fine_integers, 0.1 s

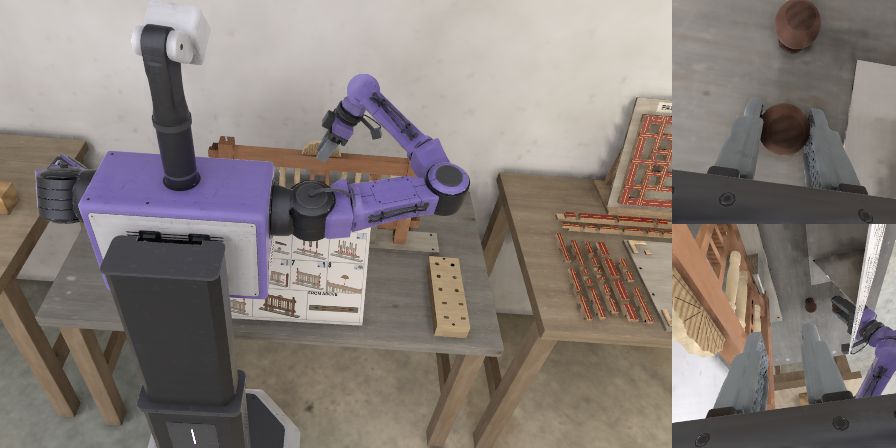R 429 -263 405, 0 42 -91, -100 1 1, 30. L 285 82 45, 47 -1 -88, -1 -100 0, 35. Base. Camera -744 -264 1276, 72 -3 -69, 2 -100 7
42919,-26315,40479,-19665,19977,4447,2970,28525,8192,4528,30457,-203,7563,3518,0,0,0

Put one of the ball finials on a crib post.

42912,-26312,40483,-19667,19976,4444,2970,29940,9273,10842,30468,526,7298,13,1,-1,2
